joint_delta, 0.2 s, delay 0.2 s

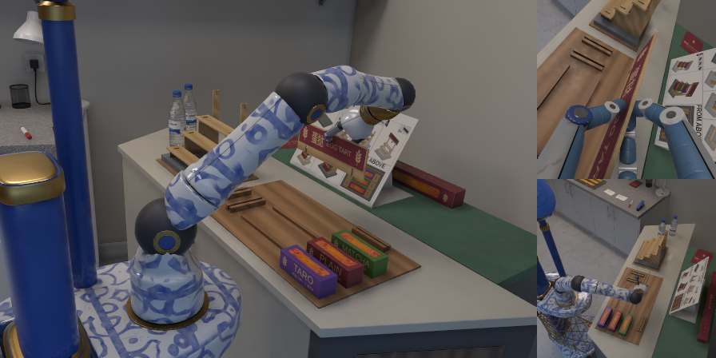R joints 22 41 36 68 28 76 1, 600 178 257, -5 76 -65, 100 1 -6, 0, tips 0 -8 146, 5 5 144, -5 5 144. Torso joints 581. Base. Camera -256 -773 675, 53 75 -39, 83 -55 6

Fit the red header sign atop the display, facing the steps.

R443427518502520473586534t500528480i471481471m529481471
